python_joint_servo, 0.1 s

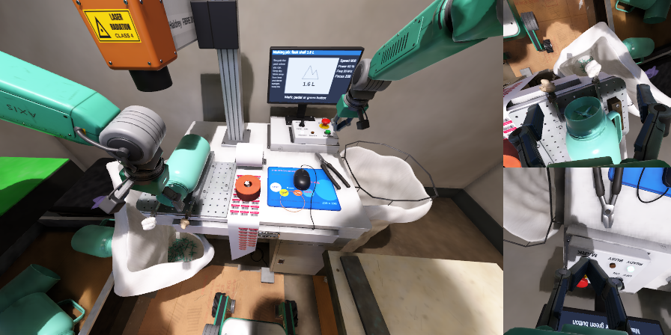R joints 126 -6 -5 72 10 -33 -4, 704 -274 296, 36 0 -93, 0 100 0, 0. L joints 127 40 48 136 98 76 -96, 339 269 278, 0 29 -96, 0 96 29, 116. Torso joints 233. Base. Head 5 45. Camera 124 -5 641, 70 7 -71, 9 -100 -1
right.servo_j([2.200, -0.111, -0.084, 1.260, 0.180, -0.579, -0.071])
right.gripper.move(0.000)
left.servo_j([2.224, 0.692, 0.838, 2.368, 1.707, 1.327, -1.679])
left.gripper.move(0.116)
torso.move(0.233)
base.move(0.000, 0.000, 0.000)
head.move(0.089, 0.785)

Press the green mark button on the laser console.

right.servo_j([2.068, -0.106, -0.102, 1.024, 0.172, -0.667, -0.046])
left.servo_j([2.224, 0.691, 0.838, 2.369, 1.707, 1.328, -1.678])
